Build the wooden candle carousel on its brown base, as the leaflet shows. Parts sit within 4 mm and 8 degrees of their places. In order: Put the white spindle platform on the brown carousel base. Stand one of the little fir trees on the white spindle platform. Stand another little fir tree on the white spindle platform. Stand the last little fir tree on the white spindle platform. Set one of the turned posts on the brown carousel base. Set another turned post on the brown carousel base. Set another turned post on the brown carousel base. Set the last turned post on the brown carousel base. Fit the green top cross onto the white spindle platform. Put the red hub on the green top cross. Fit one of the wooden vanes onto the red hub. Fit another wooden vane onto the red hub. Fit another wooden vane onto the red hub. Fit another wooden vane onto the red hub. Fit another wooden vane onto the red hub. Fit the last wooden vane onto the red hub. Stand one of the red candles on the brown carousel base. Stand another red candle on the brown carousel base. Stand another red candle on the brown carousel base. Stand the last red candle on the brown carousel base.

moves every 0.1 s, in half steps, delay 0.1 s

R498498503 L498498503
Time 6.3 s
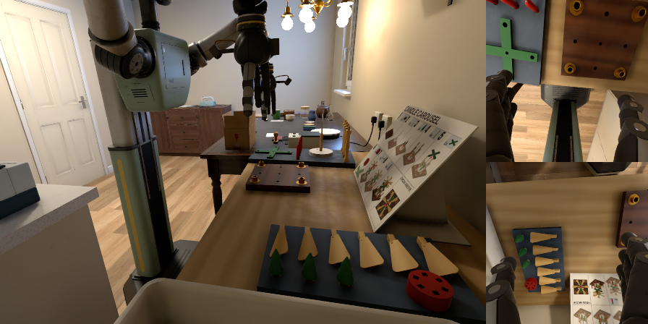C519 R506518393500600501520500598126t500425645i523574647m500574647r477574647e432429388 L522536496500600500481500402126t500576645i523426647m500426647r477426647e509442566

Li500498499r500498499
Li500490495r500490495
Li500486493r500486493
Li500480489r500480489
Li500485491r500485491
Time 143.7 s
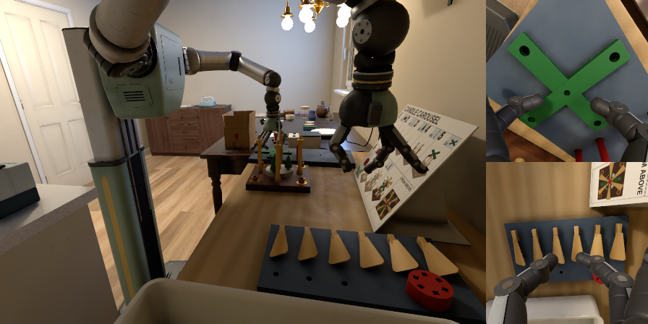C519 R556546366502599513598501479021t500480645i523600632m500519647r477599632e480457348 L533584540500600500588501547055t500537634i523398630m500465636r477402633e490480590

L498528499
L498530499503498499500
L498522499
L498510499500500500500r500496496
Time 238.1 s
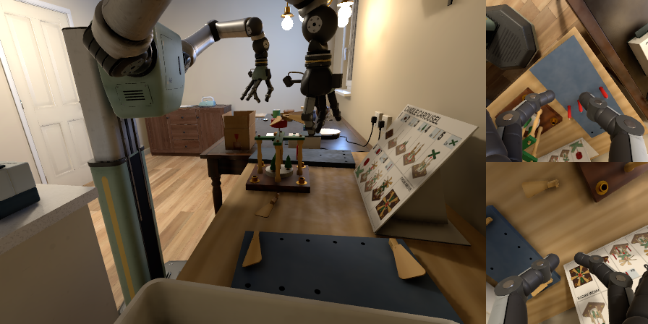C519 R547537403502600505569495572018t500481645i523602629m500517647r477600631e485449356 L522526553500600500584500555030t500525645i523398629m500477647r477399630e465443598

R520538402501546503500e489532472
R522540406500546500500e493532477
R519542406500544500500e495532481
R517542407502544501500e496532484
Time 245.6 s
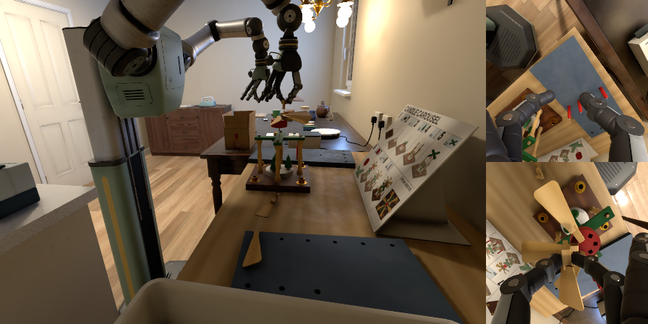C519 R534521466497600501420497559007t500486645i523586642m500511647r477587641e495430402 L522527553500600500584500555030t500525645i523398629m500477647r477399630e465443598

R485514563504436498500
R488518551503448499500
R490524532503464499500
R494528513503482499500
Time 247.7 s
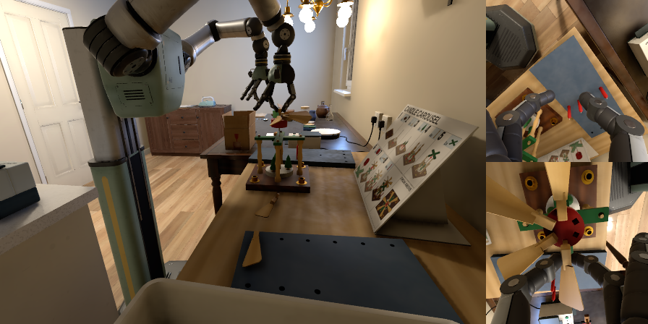C519 R532530478496600502403496522007t500486645i523586642m500511647r477587641e498434412 L522527553500600500584500555030t500525645i523398629m500477647r477399630e465443598

R497506498
R497504498
hold
hold
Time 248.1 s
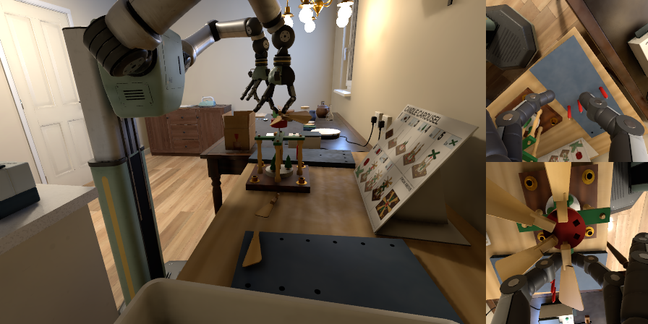C519 R532532478496600502403496522007t500486645i523586642m500511647r477587641e499434412 L522527553500600500584500555030t500525645i523398629m500477647r477399630e465443598

hold
R497508498500498500500
R497516498500496500500
R497514498500496500500
R497504498
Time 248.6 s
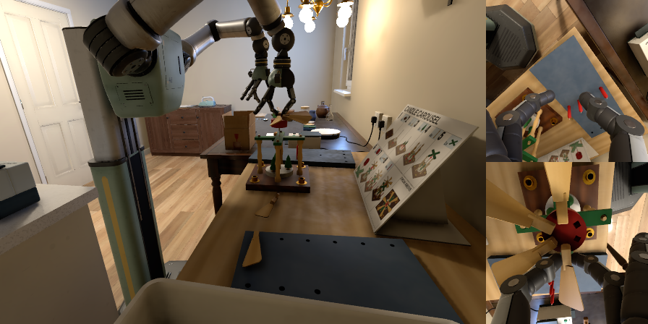C519 R532534478496600502402496520007t500486645i523586642m500511647r477587641e499435412 L522527553500600500584500555030t500525645i523398629m500477647r477399630e465443598

hold
hold
hold
hold
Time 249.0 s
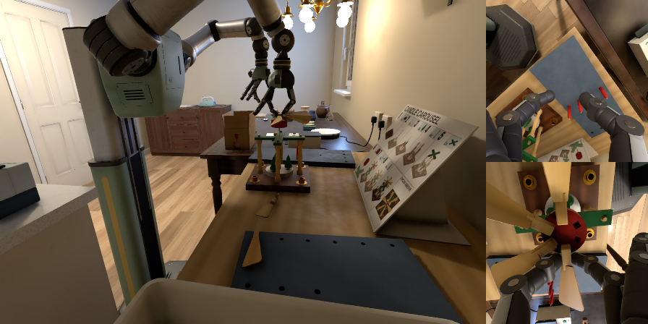C519 R532534478496600502402496520007t500486645i523586642m500511647r477587641e499435412 L522527553500600500584500555030t500525645i523398629m500477647r477399630e465443598

Rt500504499i500503498m500494498r500503498
R498500499t500501500i500501500m500499500r500501500
Rt500499500m500501500
hold
Rt500499500m500501500
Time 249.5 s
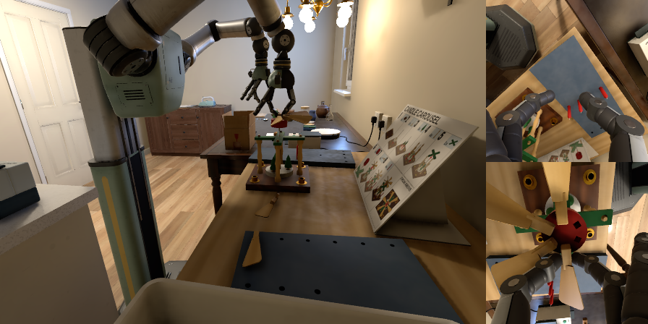C519 R532534478496600502402496520009t500485645i523587642m500513648r477587641e499436412 L522527553500600500584500555030t500525645i523398629m500477647r477399630e465443598

Rt500499500i500499501
R498494496t500496499i500499500m500503499r500501500
R498486496i500500501
R497468498t500498500i500505497r500503498
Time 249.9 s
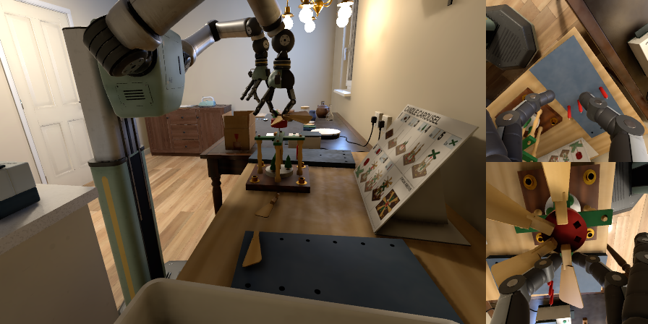C519 R532534478496600502402496520013t500483645i523586642m500514647r477589640e499435412 L522527553500600500584500555030t500525645i523398629m500477647r477399630e465443598

R495454497i500510493r500506495
R487456483500508500500t500501500i500512491r500509493
R475470464500518500500i500509492r500507495
R459486437500534500500i500509493r500513490
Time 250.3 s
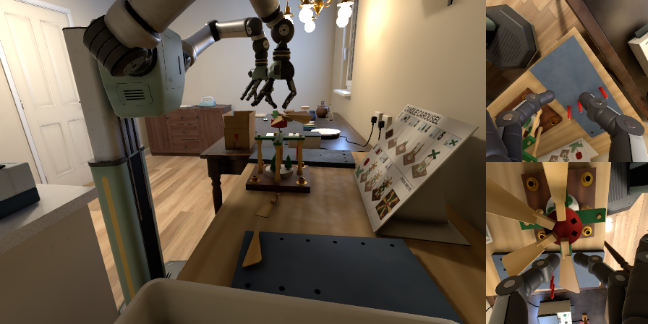C519 R530526476496600502403496524016t500482645i523593637m500516647r477591639e496431407 L522527553500600500584500555030t500525645i523398629m500477647r477399630e465443598

R448500417500550500500i500507494r500511491e488500408
R443510414499556502500i500506495r500507494
R443512416499558502500r500504496
R447512421497560501500i500504496r500503497
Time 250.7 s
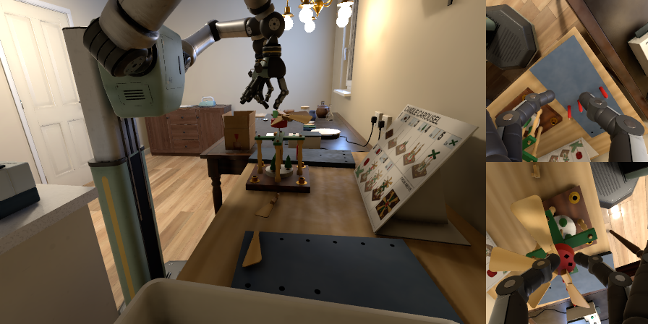C519 R520526459498600503418496557016t500482645i523598633m500516647r477600632e493432386 L522527553500600500584500555030t500525645i523398629m500477647r477399630e465443598

R451512423496560502500i500504497r500504496
R456512422498560503500i500503497r500504496e472516427
R459512421499560502500e466516425
R464510420499560502500e463520426
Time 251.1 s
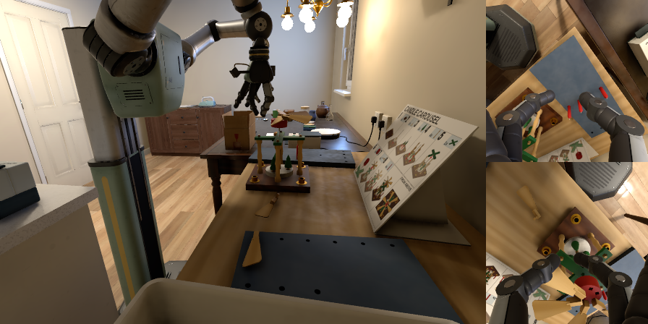C519 R510529442499600503452497588016t500482645i523601630m500516647r477600632e486436368 L522527553500600500584500555030t500525645i523398629m500477647r477399630e465443598

R469510420499558502500e463522431
R475512422499558502500e460524436
R480512422499558502500e451514442
R482512421498558503500e446510446
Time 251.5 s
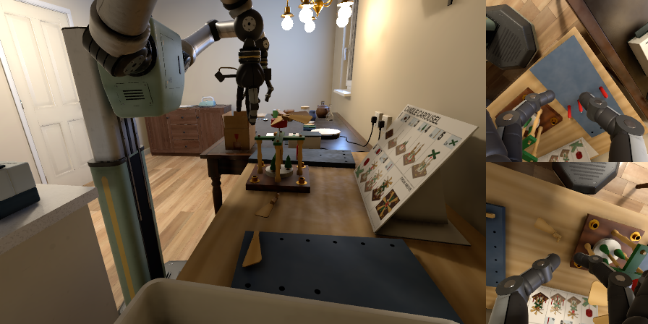C519 R504531425500600503495497600016t500482645i523603629m500516647r477599632e476440353 L522527553500600500584500555030t500525645i523398629m500477647r477399630e465443598

R488510420498560503500e447518444
R492510420499558502500e451530449
R495510420499558502500
R498512422499558502500
